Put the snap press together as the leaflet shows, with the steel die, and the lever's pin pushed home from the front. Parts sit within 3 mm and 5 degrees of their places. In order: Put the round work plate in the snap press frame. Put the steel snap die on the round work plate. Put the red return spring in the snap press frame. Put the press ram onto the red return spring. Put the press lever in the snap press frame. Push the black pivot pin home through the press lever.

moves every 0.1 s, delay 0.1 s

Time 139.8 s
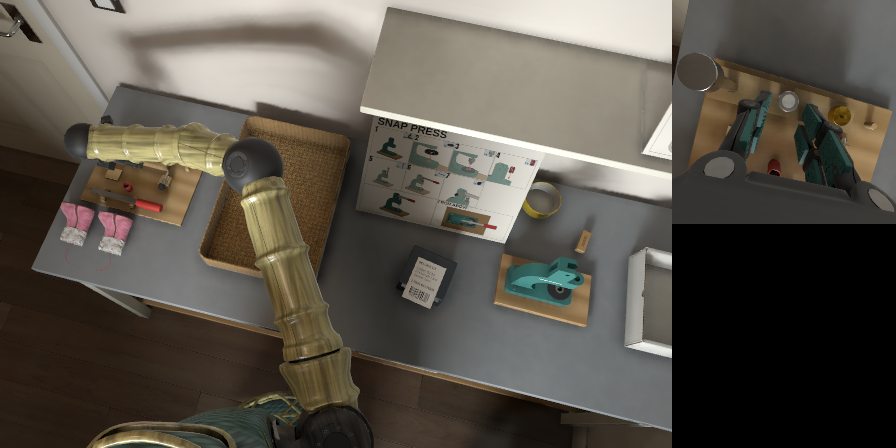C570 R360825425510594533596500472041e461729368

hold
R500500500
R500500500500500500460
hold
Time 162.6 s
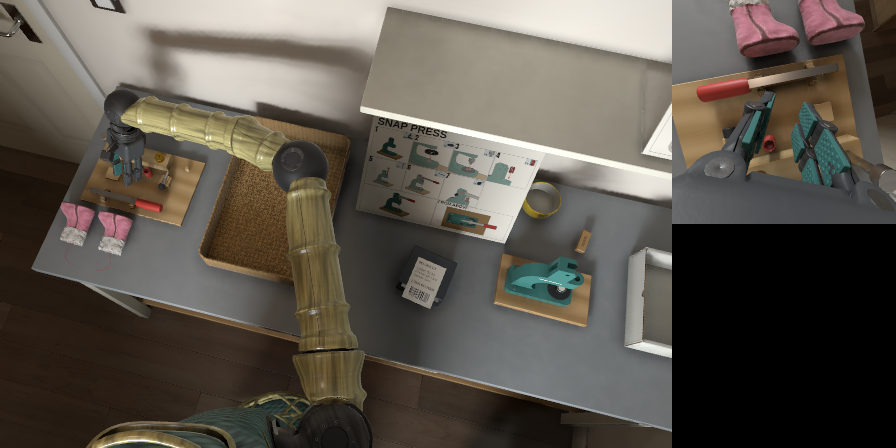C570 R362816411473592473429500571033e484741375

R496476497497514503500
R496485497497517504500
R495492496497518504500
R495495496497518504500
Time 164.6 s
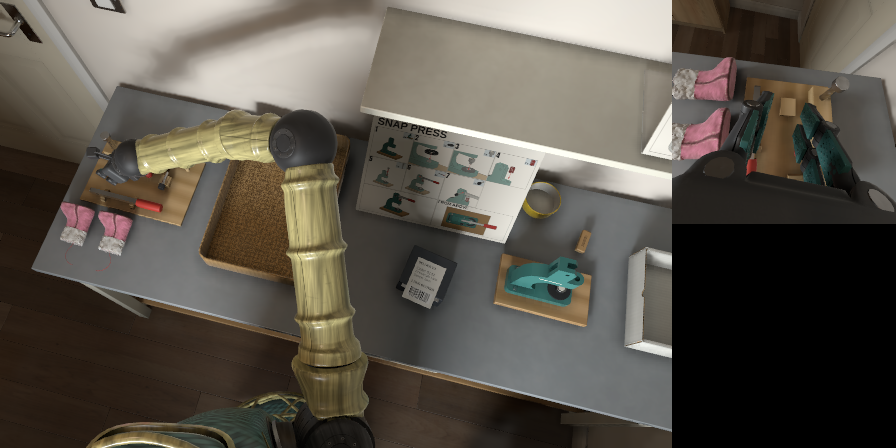C570 R357807407446578532551500586039e487698364

R504502504502519502500
R504501503502519503500
R504502503503519503500
R505503504503519503500
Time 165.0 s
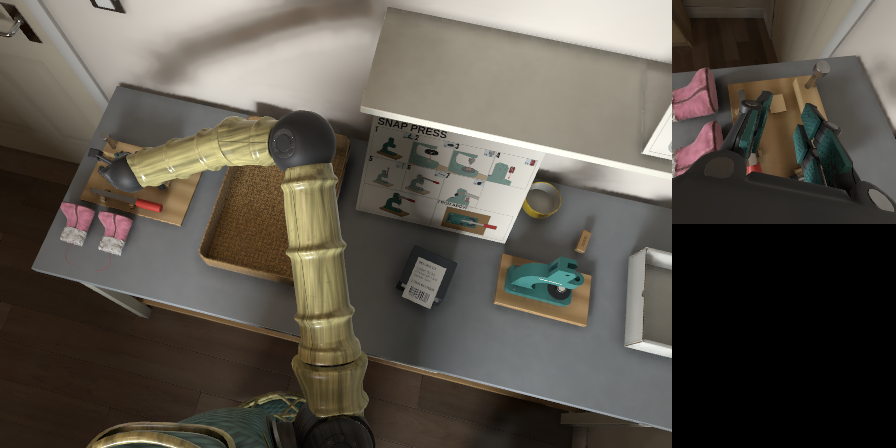C570 R359807409454574549573500569039e487701366

R504502504503519502500
R505503504503519502500
R504503503504519502500
R505503504504519501500
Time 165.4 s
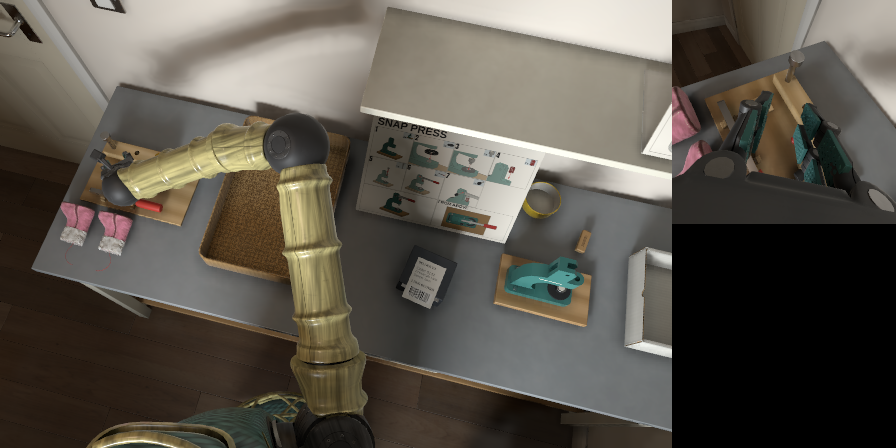C570 R361808411467570563589501546039e482705367

R505503504504519501500
R506503504504519501500
R506503504505519500500
R506503504505519500500
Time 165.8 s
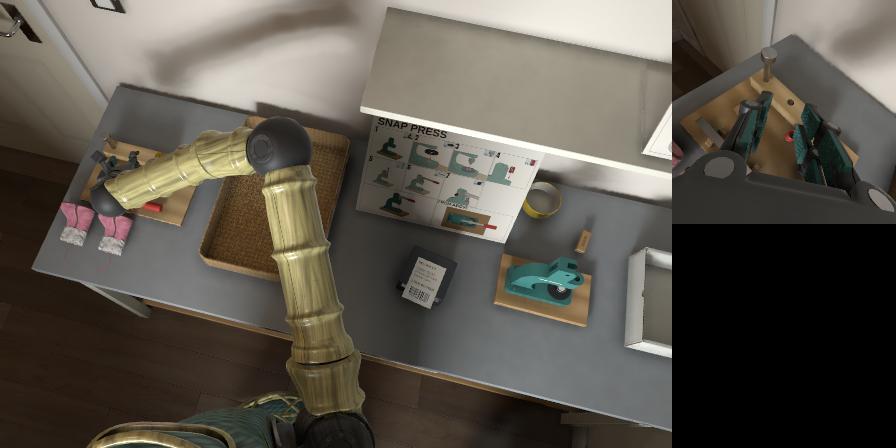C570 R364810413485565574598500519039e474707366

R506503503505518500500
R507503504505518500500
R508505504505519499500
R508507504505519499500
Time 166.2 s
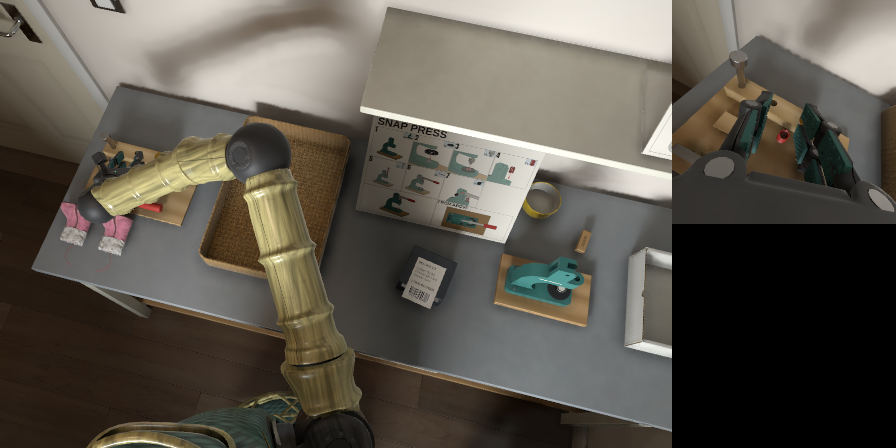C570 R367811415506560580600501492039e464710365

R507511503505517499500
R506515503504515498500
R505516502503511498500
R502514501502505499500
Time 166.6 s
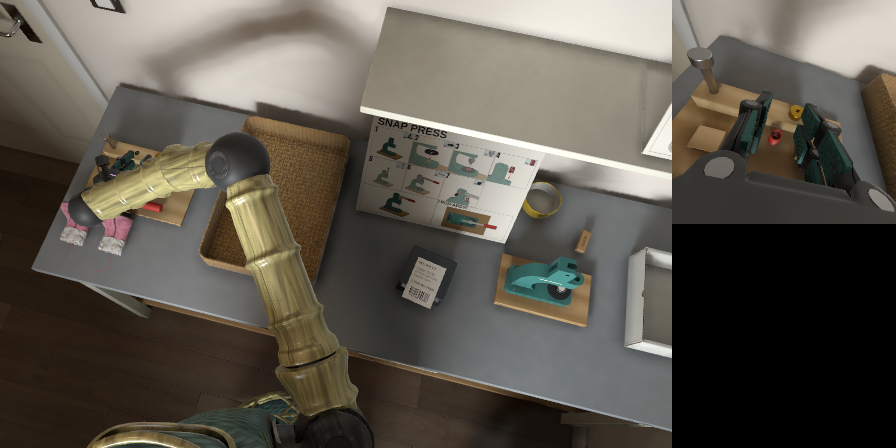C570 R370817416524555580596500471039e455717364

R501510499501502500500
hold
hold
hold
hold
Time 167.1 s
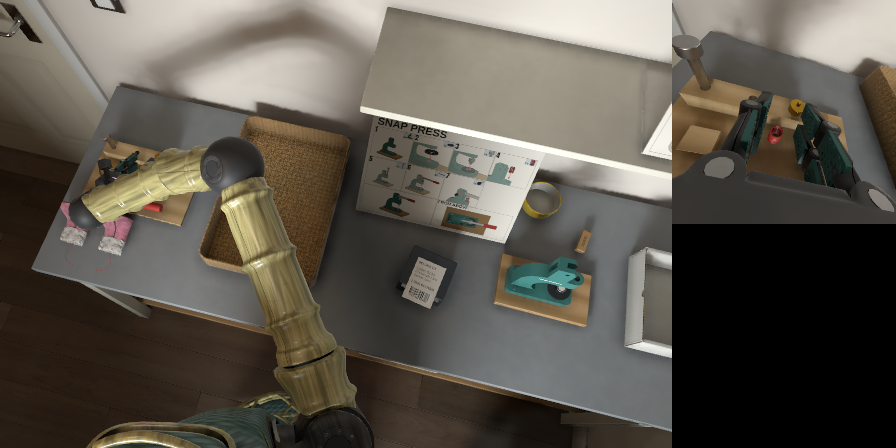C570 R370819416526554580595500469039e454719364

R500500500
R500500501
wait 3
R500505499
R499510498e495504499
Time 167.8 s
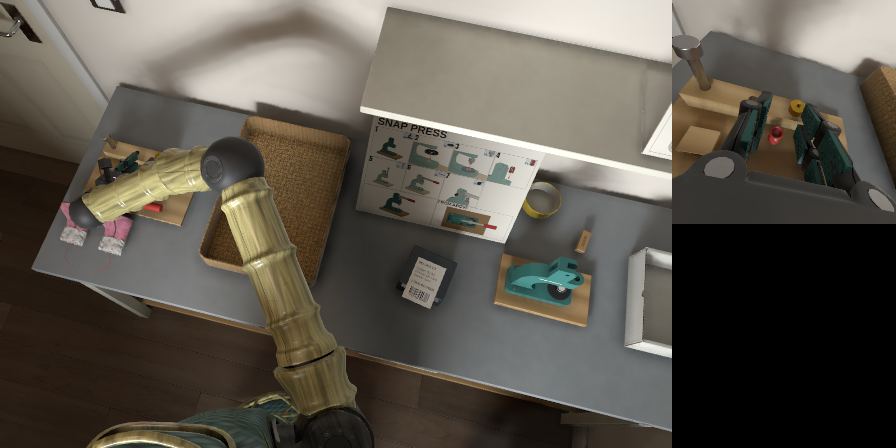C570 R370820416526554580595500469039e453720364

R498516498
R498518498
R500516498
R500510500
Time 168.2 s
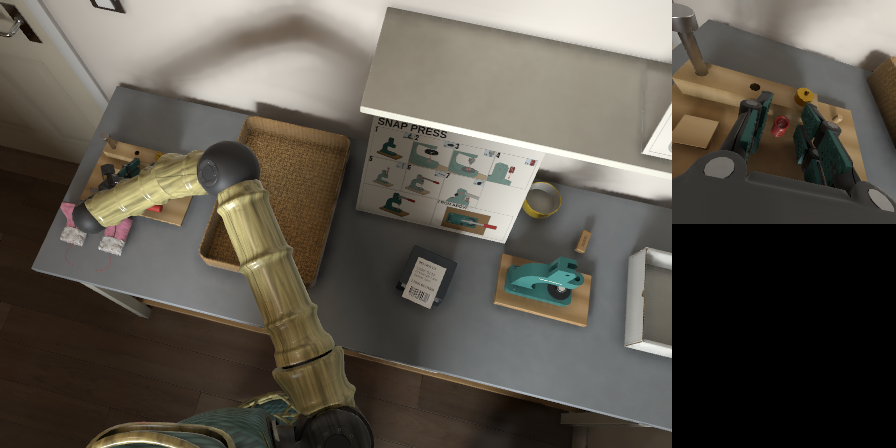C570 R369827415526554580595500469039e451724364

hold
R500501499
R500500499500500500471
hold
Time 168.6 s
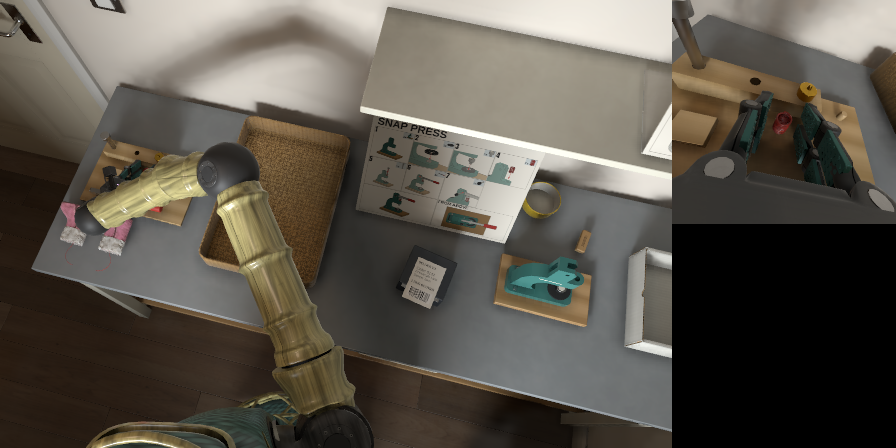C570 R369829415526554580595500469039e451725364

hold
hold
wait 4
R500495500
R500488500
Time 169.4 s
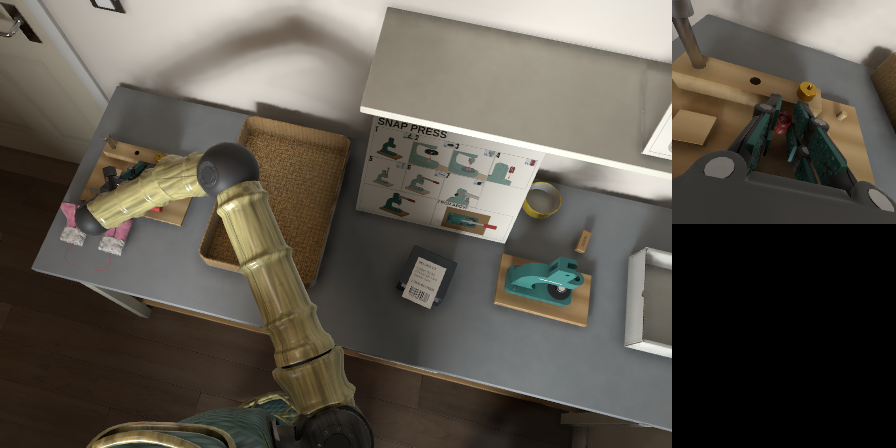C570 R369828415526554580595500469018e451724364

R501480498500499500500
R502475495499498500500
R507470486498495500500
R514468476497491501500
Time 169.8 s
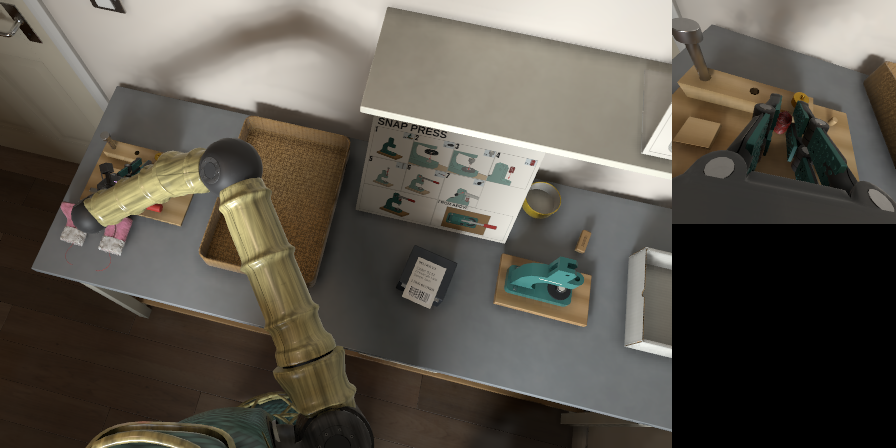C570 R370820414524555580596500472018e456716363

R523472471497487501500
R529478472496485501500
R534482480495483500500
R537483487495483499500
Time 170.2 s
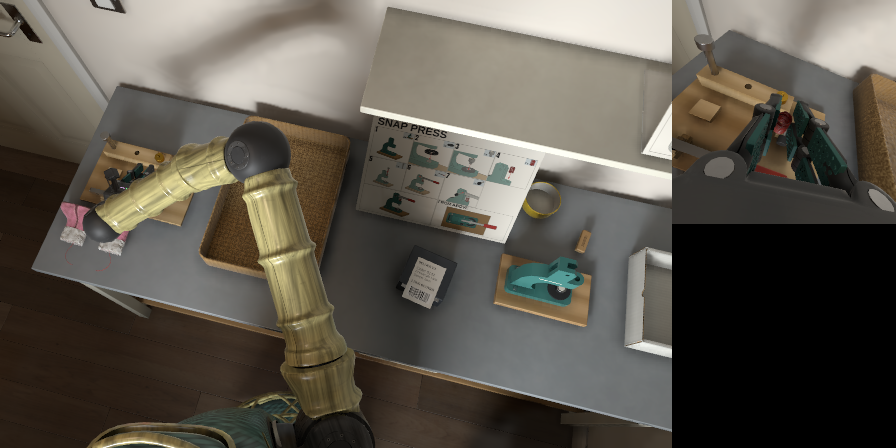C570 R380808402506559581600501492018e476701364

R539483492495483500500
R539484495495483500500
R539485495496482499500
R539486492496482499500
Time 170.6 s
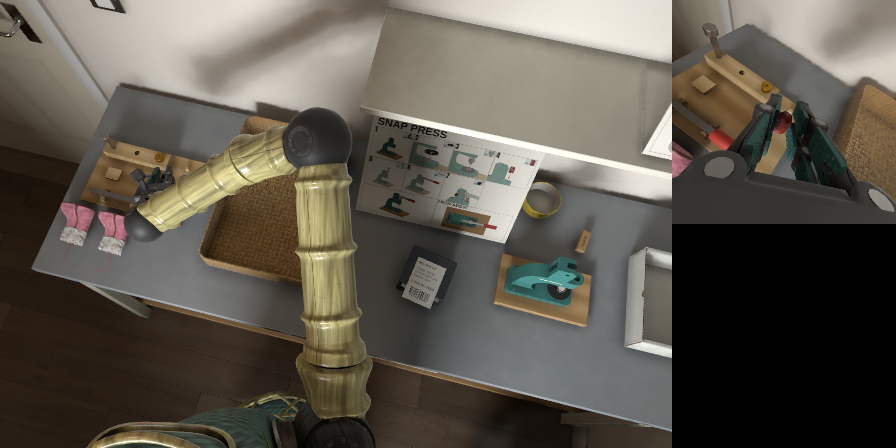C570 R396801399487564576599500517018e505693363

R539486491496482499500
R538486490496482499500e569488482
R538486491496482499500
R538486492496483498500
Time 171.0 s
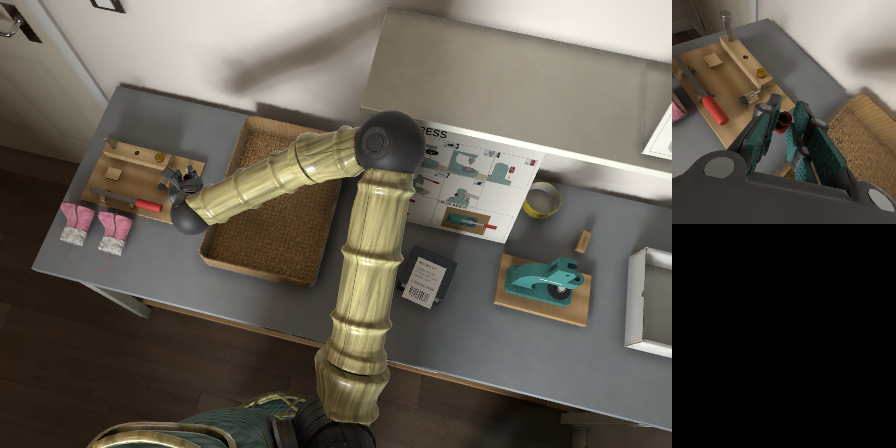C570 R415794394466568565589500546018e534688355

R538486492496483497500
R537486492496483497500
R533486493496485498500
R527488495497488498500
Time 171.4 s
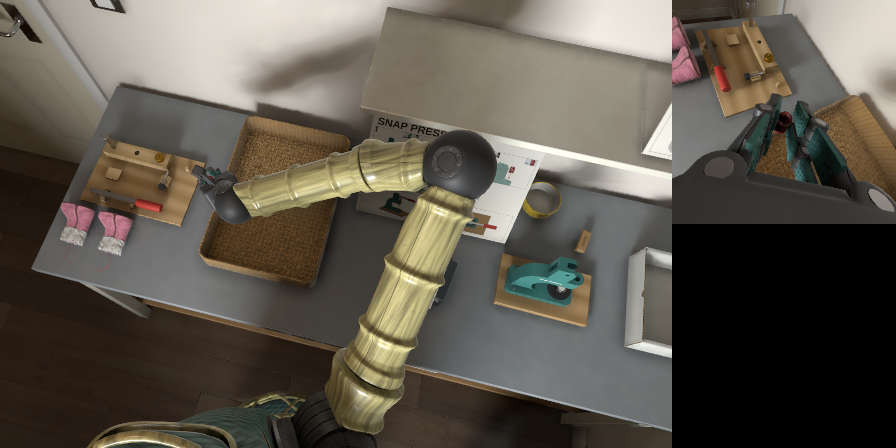C570 R429789391456572554577500564018e557683342

R519492497498491498500
R511496498498495498500
R506498500499498499500
R502499500
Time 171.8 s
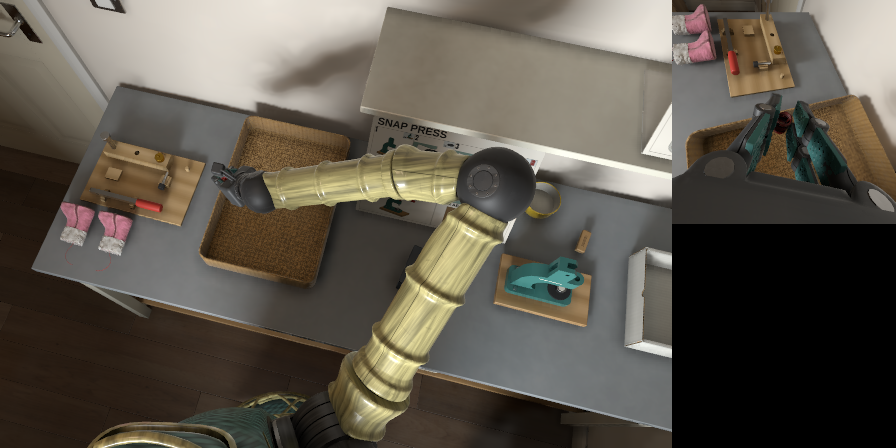C570 R436786389451574546569500572018e561678335

hold
R499500500
hold
hold
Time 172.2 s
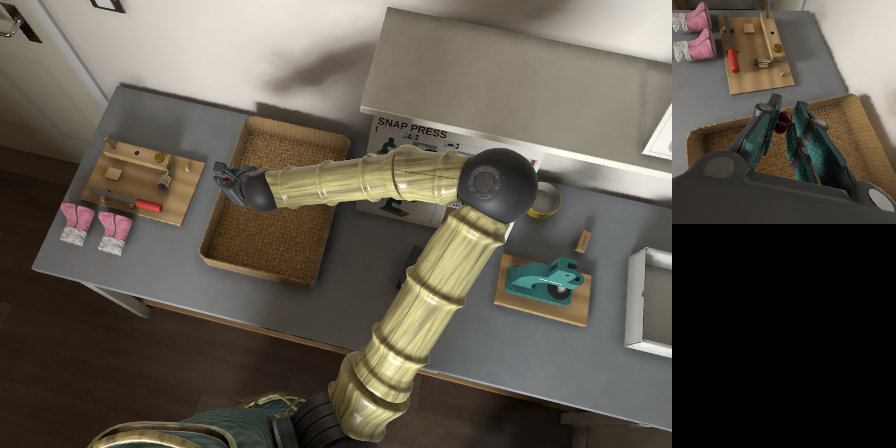C570 R436786390451574546569500572018e561678335

R499500499
R499501499
hold
hold
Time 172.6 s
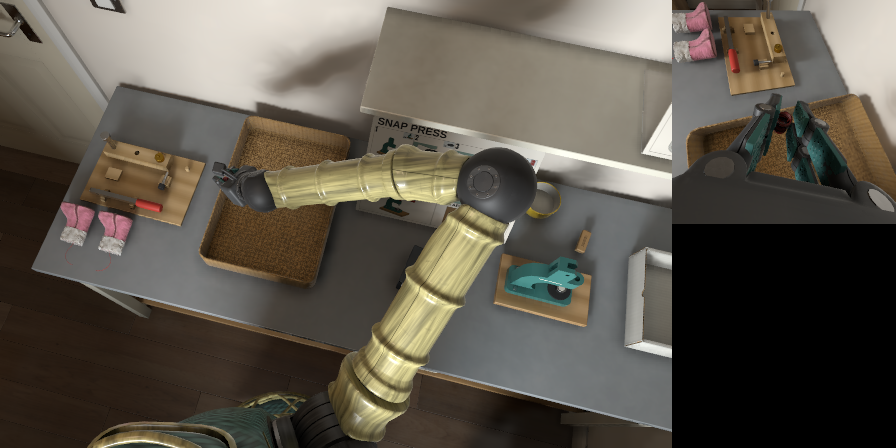C570 R436787389451574546569500572018e561678335

hold
R500499500 B500500499
B500500492
B500500482
B500500472
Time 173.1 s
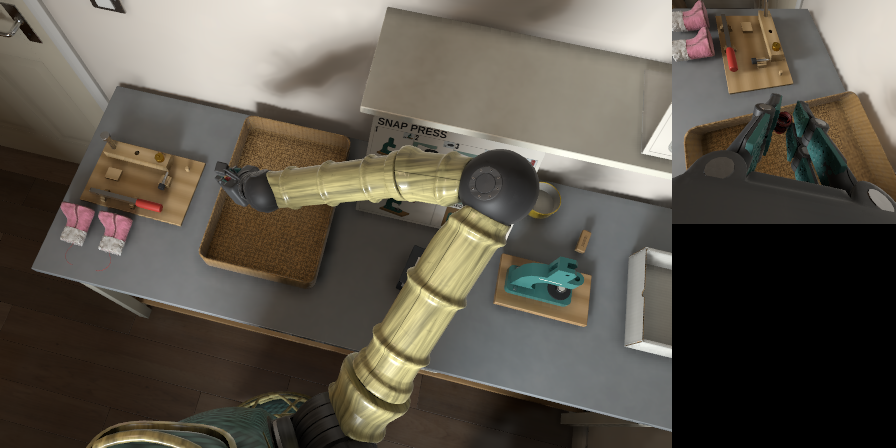C570 R440787390453574547571500571018e564678332

R502500499 B500500463
R502500500 B500500455
B500500447
B500500439
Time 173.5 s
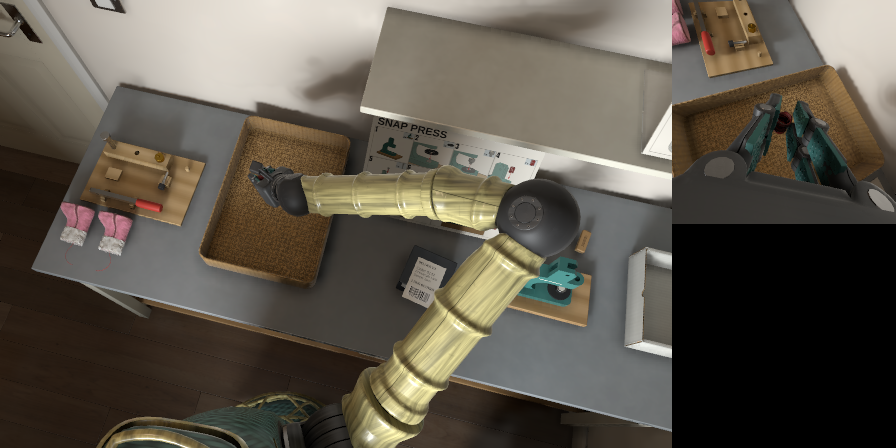C570 R464787390459574553579500561018e579678317

R500499499 B500500432
R501499499 B500500427
B500500424
B500500421
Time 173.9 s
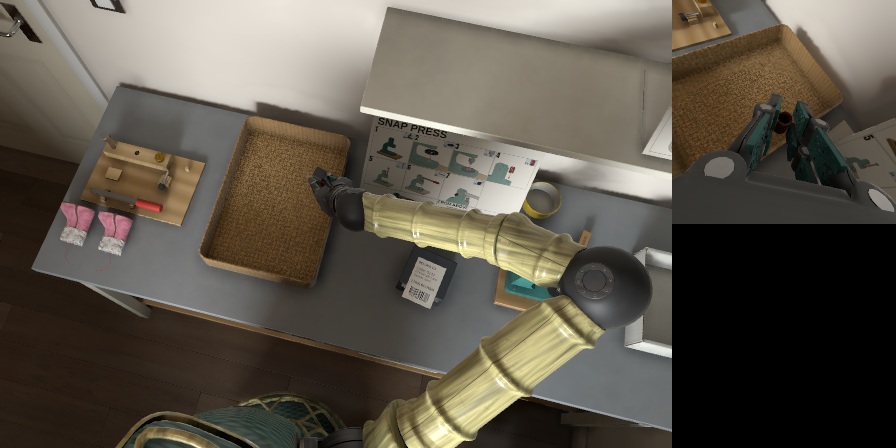C570 R503786384471574561590500543018e600678287

B500500418
B500500417
B500500418
B500500419
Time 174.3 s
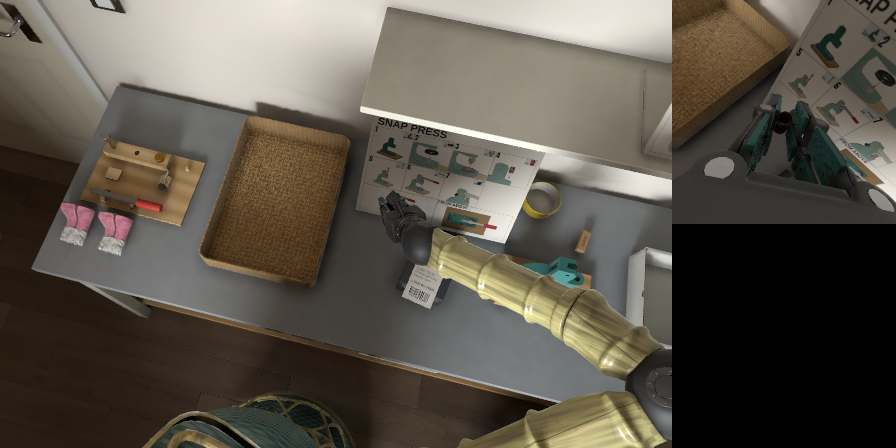C570 R544786367487574566598500520018e614678250

B500500423
B500500427
B500500432
B500500437
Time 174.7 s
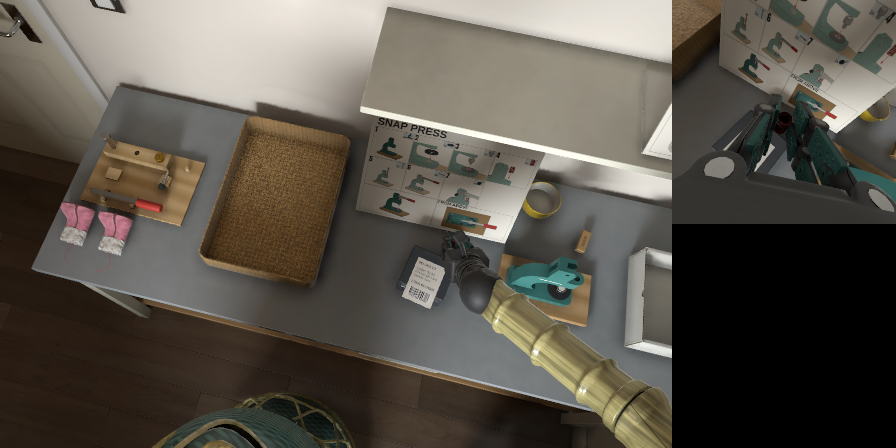C570 R577786343501574567600500498018e619678214

B500500444
B500500452
R498500501 B500500461
B500500470
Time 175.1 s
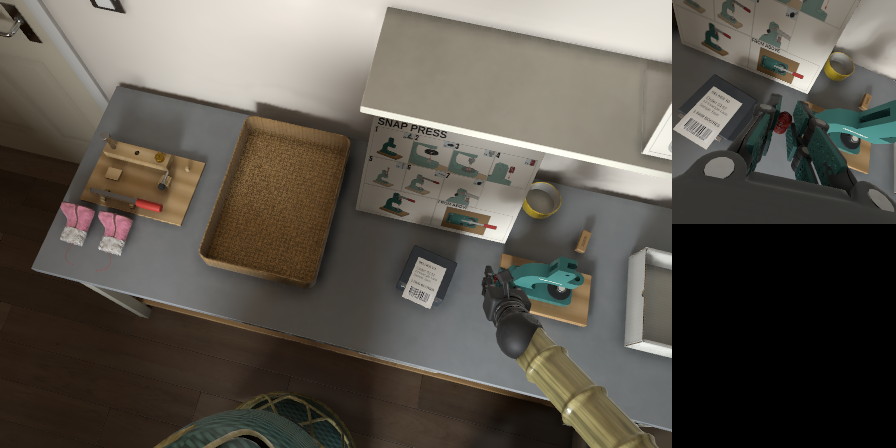C570 R596786323512574566598500482018e618678190

B500500479
R499500501 B500500488
R499500502
hold
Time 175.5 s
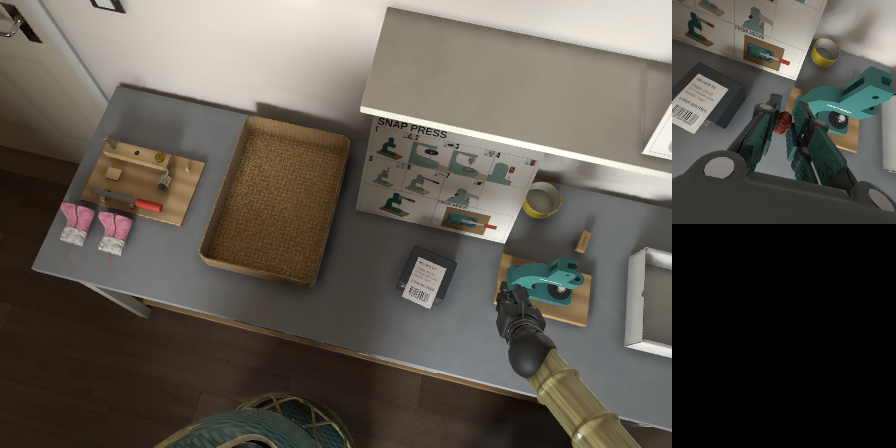C570 R599787318514574566598500479018e617678183

hold
hold
hold
R502499500500498500500
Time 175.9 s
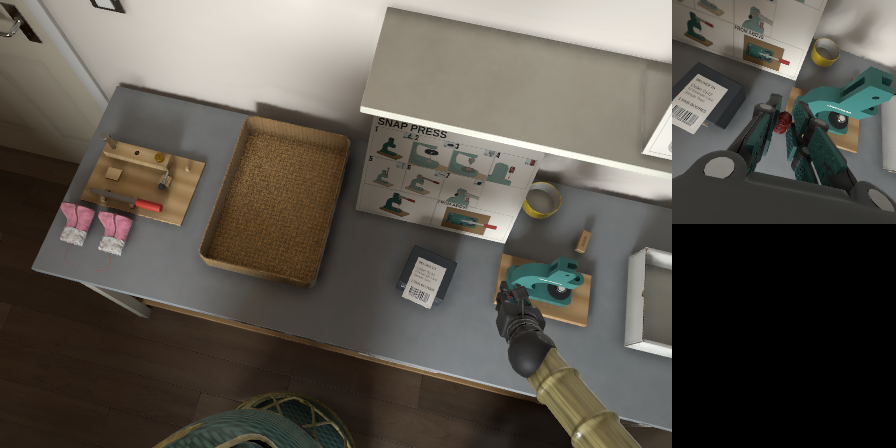C570 R599787319514574566598500479018e617678184

R505498500501496500500
R510497499502493500500
R515497498502490500500
R517496499502488500500
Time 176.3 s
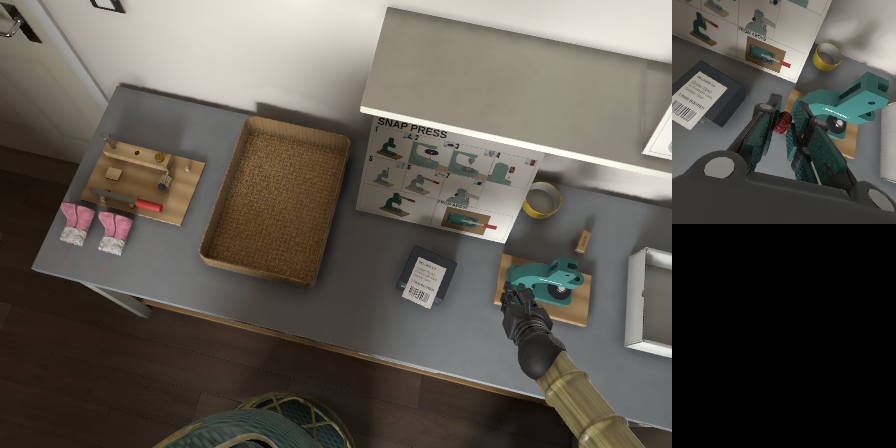C570 R603786318507573568599500489018e615675182

R516495500502488500500
R518494500503488499500
R522492498503487499500e456455542
R525492497502484500500
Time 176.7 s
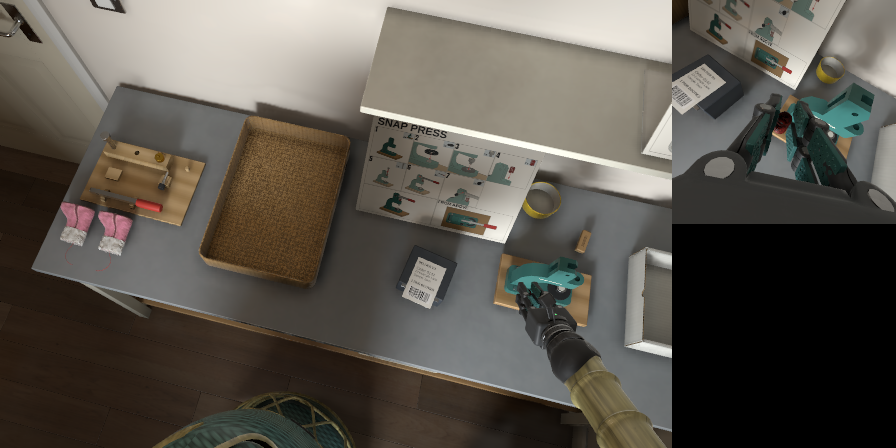C570 R611784318494570571600500508018e600657194

R526494497502483501500
R525495497502482501500
R526496496503482501500
R526496497503482501500
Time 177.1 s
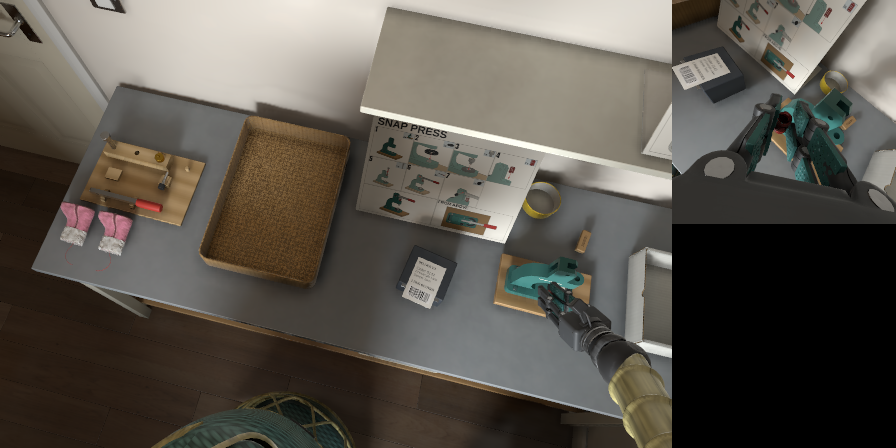C570 R623781316475567570594500534018e595654207

R525498499502483501500
R525498500502483501500
R526499500502482501500
R526500501502482502500
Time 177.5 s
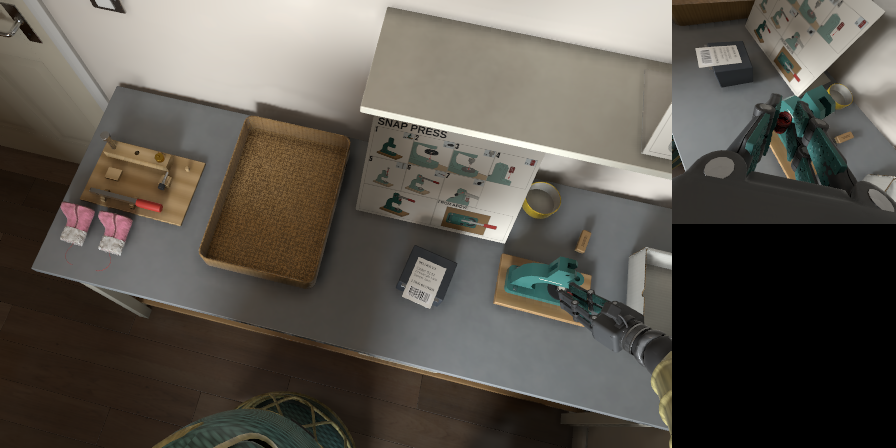C570 R634780316456565562582500557018e601661213

R527501504502483502500
R526502507502483502500
R525503510502483502500
R525503512502483503500
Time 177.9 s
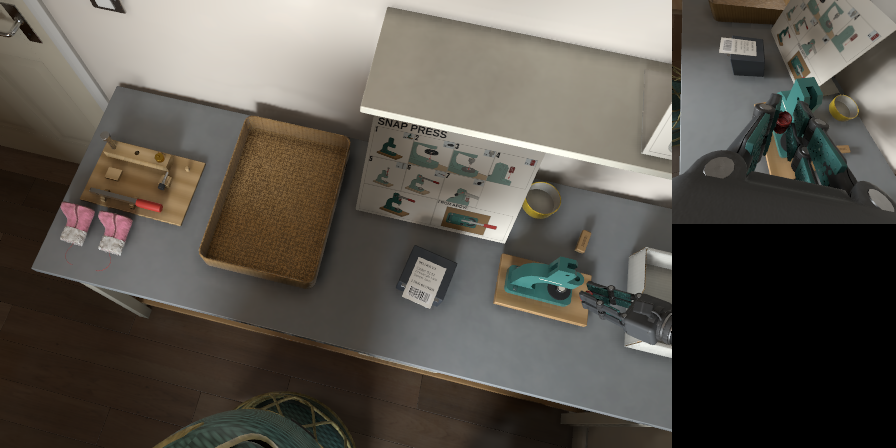C570 R645781318439562550564500577018e610675222

R525504514502483503500
R525505515503482503500
R523506516502483503500
R519508516502483503500
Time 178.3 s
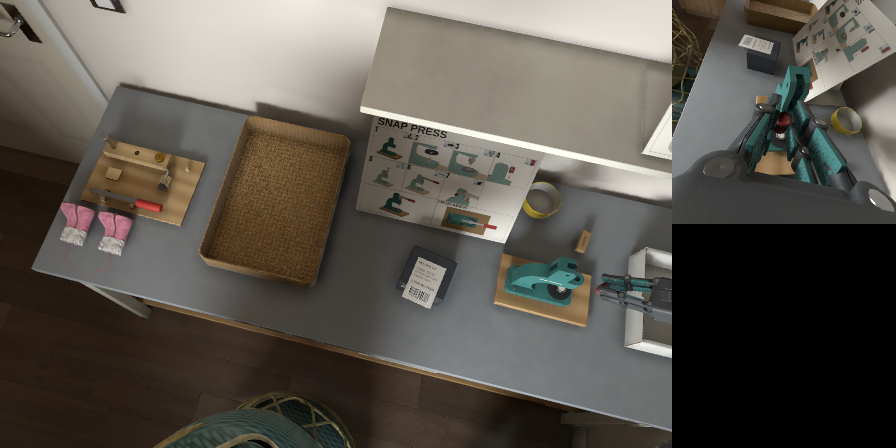C570 R657783323426558534542500591018e618694235

R506512516502486503500
R492515515501490503500
R486512511501495502500
R487506507501498500500
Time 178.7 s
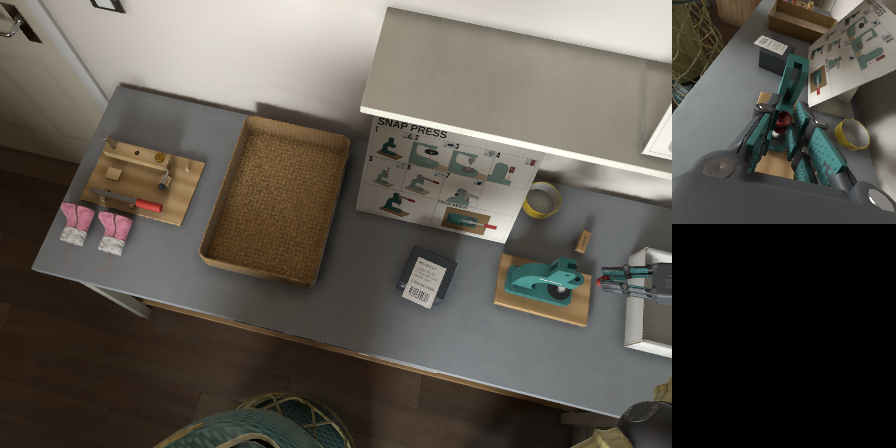C570 R657789329419554522527500596018e619708245

R492502503
hold
hold
hold
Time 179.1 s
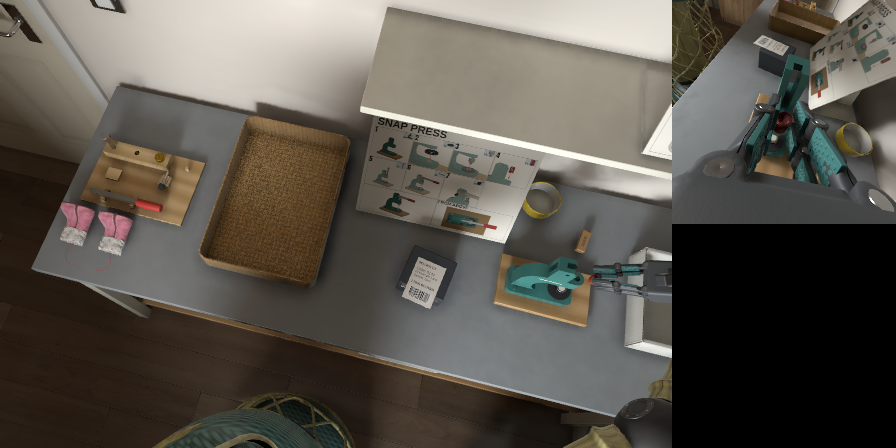C570 R655789330419555522526500596018e619707245

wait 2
R500499499
R500498499
hold
R499499500
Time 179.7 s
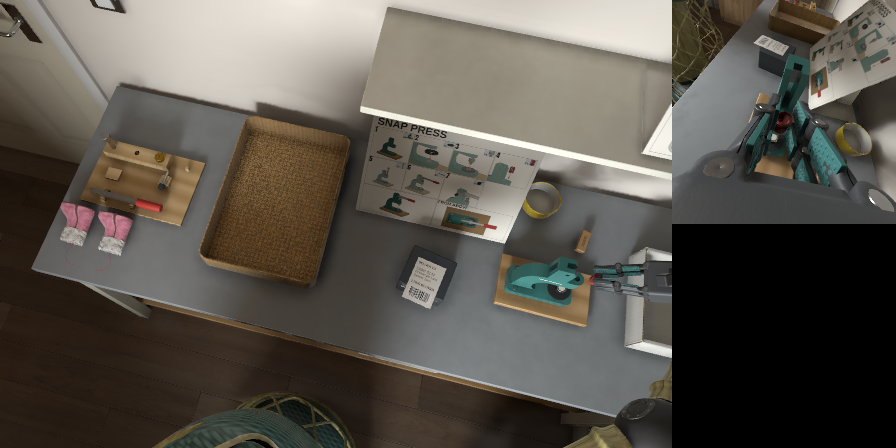C570 R655789330419555522527500596018e619707245

hold
hold
R495502502
R489504504
R484506506499499500500
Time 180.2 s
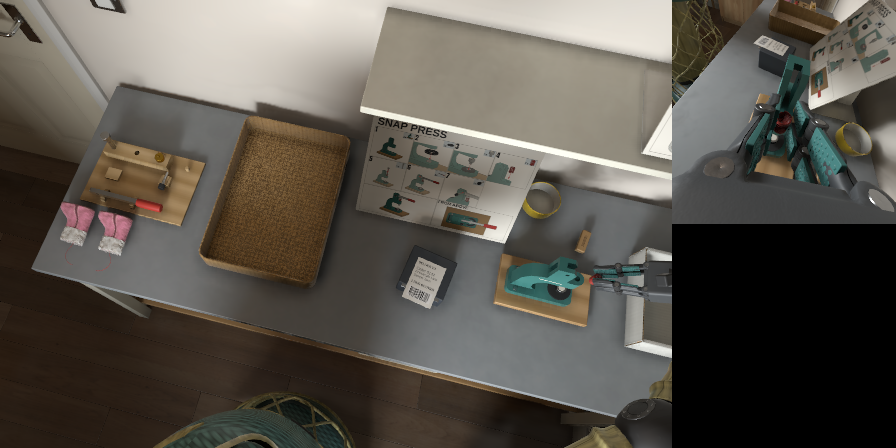C570 R654790330419555522527500596018e618706245

R484508506
R490509505
R496508502
hold
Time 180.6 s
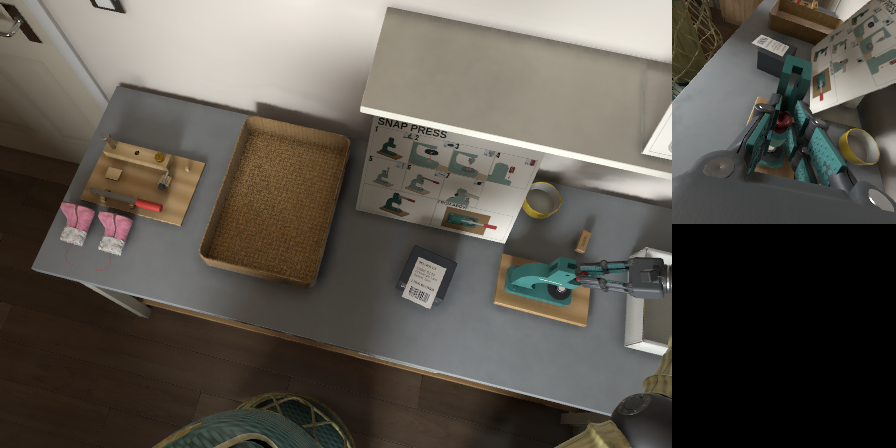C570 R649793332419555521526501597018e617706247

hold
hold
R499500501500500500516
hold
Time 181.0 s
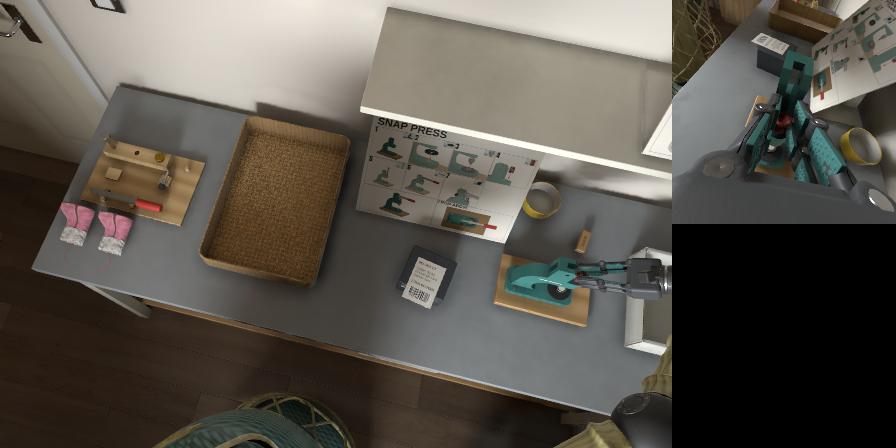C570 R648794332419555521526500597018e618706247

hold
R500499499
hold
hold
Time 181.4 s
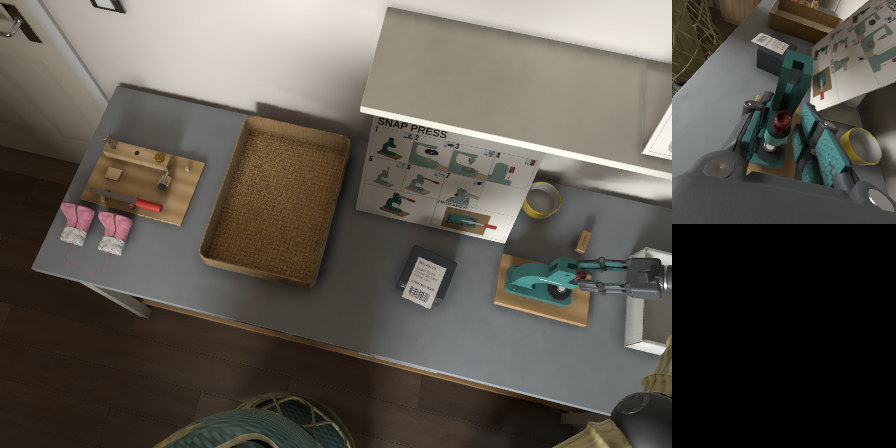C570 R649794332419555521526500597034e618706247

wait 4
R499500501
hold
hold
R499499500
hold
R503496499
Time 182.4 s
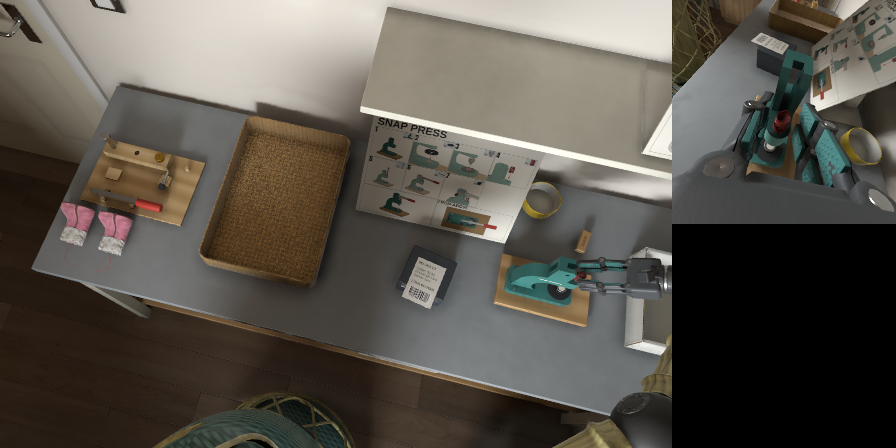C570 R649794332419555521526500597034e618707247

R508493498
R513490496
R515487495
R511478495500503498500
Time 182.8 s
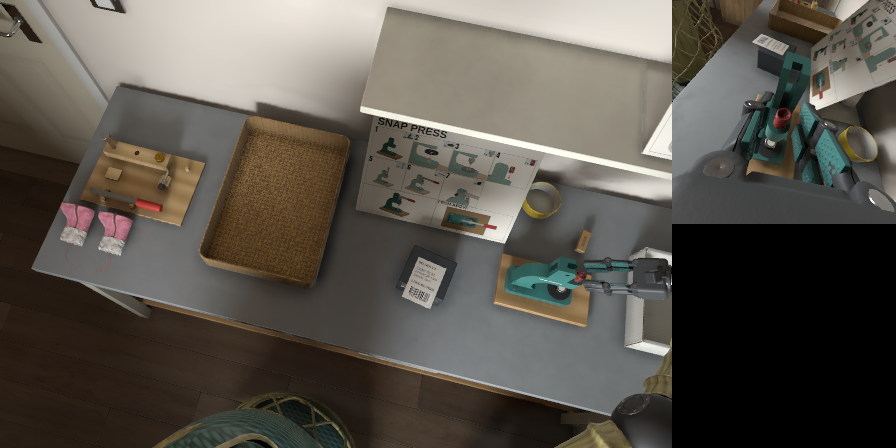C570 R653791331419555521526500597034e618708246

R502470496499505497503
R484465496499508495500
R468468497498510494500
R458471498497512493500e475436471
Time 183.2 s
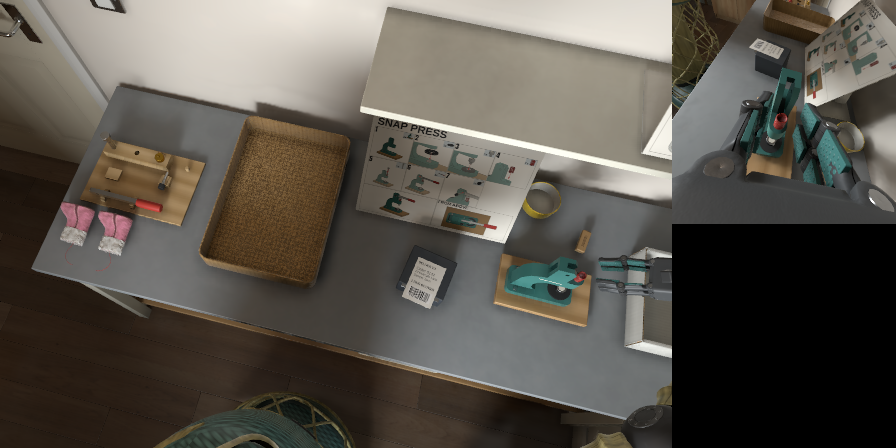C570 R651779330424559528535500594037e613689238

R455477499497513493503e470440474
R452485500497513494500e467446479
R450492500496513494500
R449500501496514494500
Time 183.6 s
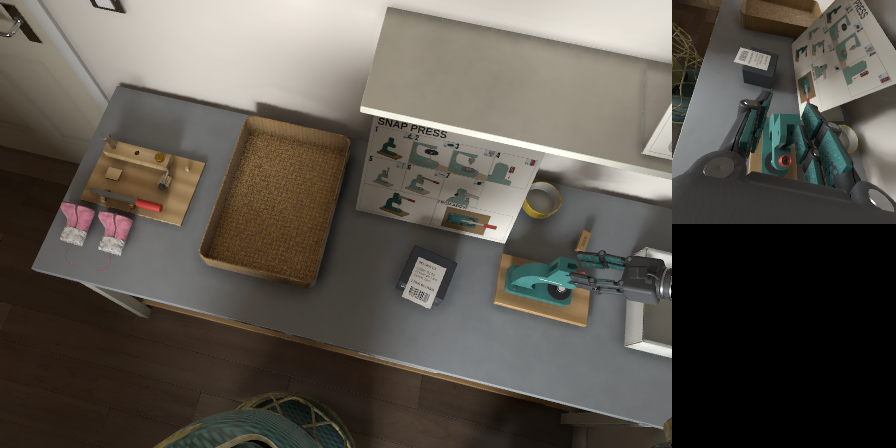C570 R631771330437567539552500585040e600666229

R449506501496514494504
R450513500496515495500
R452516500496515495500
R451517500495515495500
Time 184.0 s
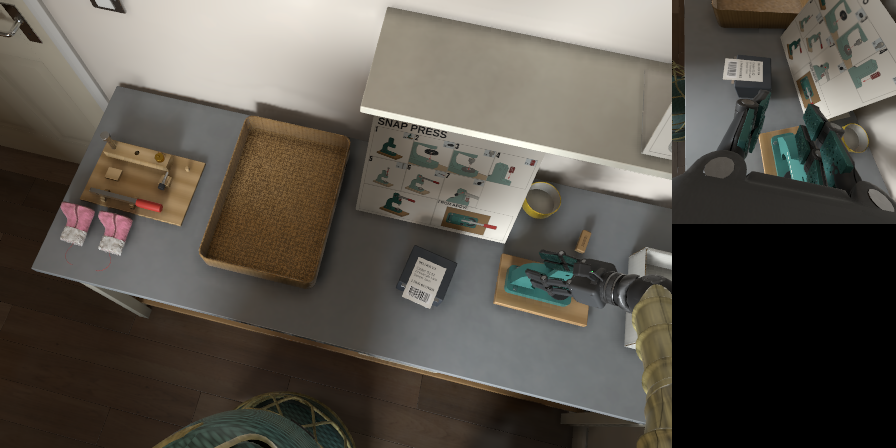C570 R609775330452574547570500572044e586652227

R451516500494515495500
R452515500493516495500
R454514500493516495500
R459512500493513496500
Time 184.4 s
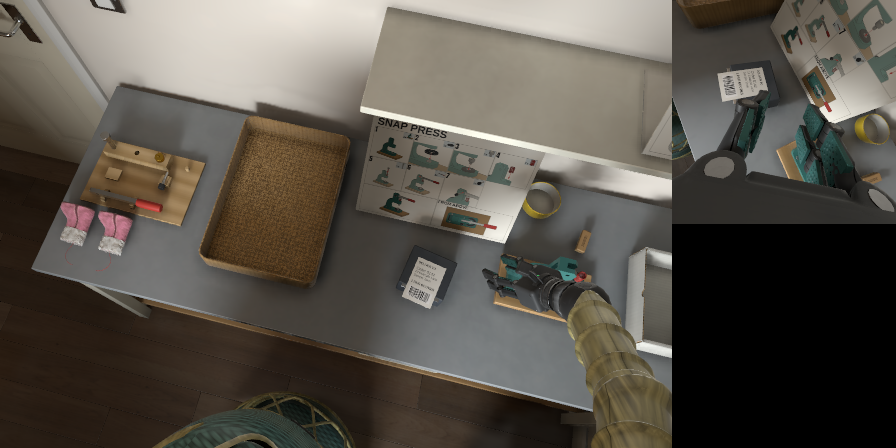C570 R589782330469581549585500553044e570644232

R466510499494511496500
R476507500495508497500
R485504500497505499500
R493502500499502500500
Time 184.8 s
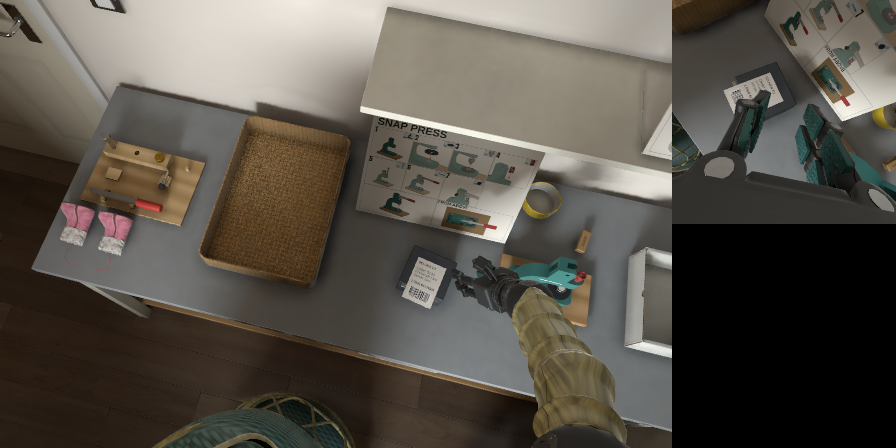C570 R576786330480586546592500540044e558640238

hold
R500500500500500500500
hold
R499499501
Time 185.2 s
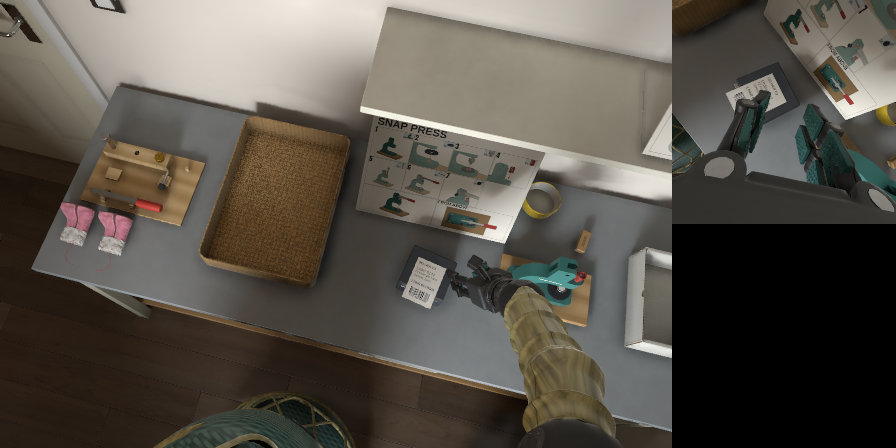C570 R575786330481586546592500539044e557640238

B500500504
B500500512
B500500522
B500500531
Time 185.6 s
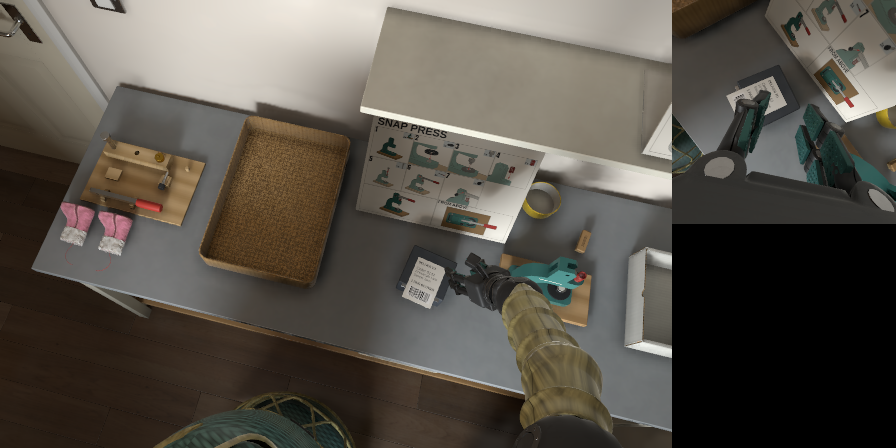C570 R572786333479586546591500541044e556640242

R498500501 B500500540
B500500549
R499500501 B500500557
B500500564
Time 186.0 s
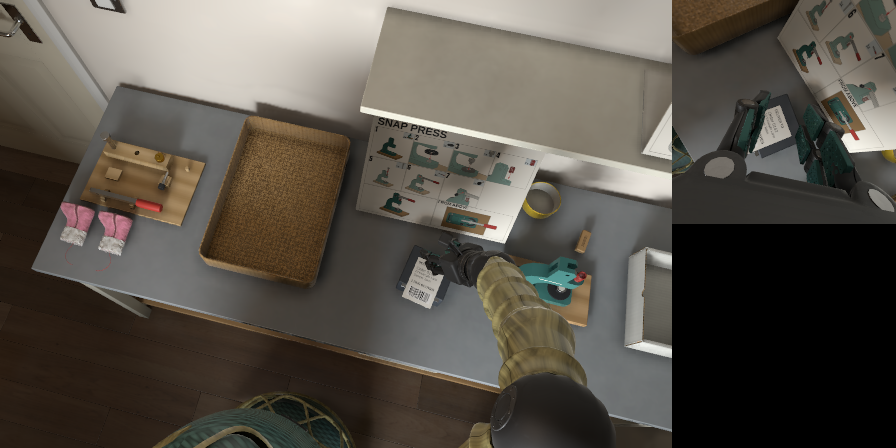C570 R555786347474586543585500553044e550640256

R499500501 B500500569
B500500574
B500500577
R499500500 B500500580
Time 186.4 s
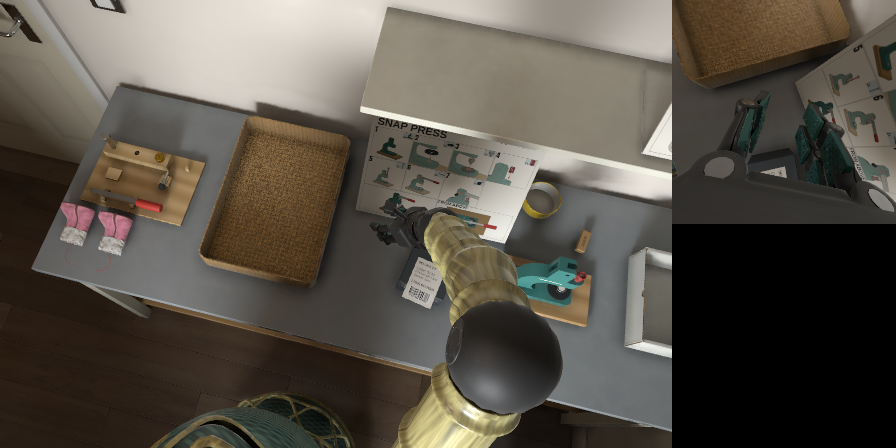C570 R523786365465586536572500569044e538640275

B500500582
B500500582
B500500581
B500500580
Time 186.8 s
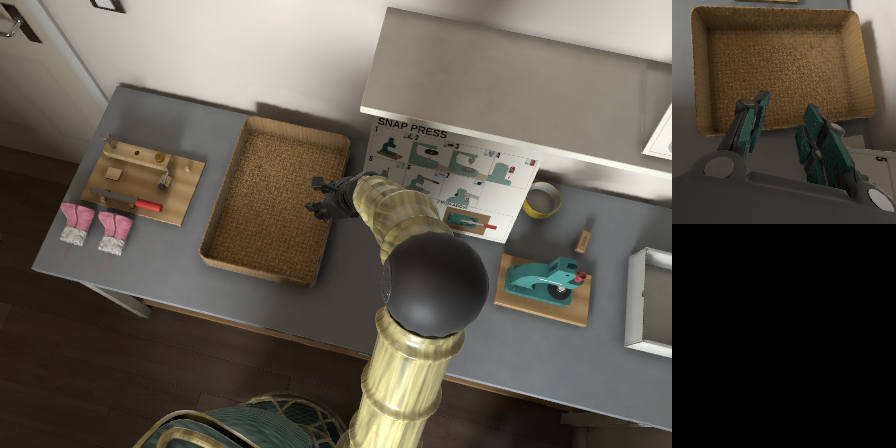C570 R483786377458587527553500585044e519640294

B500500578
B500500573
B500500567
B500500561
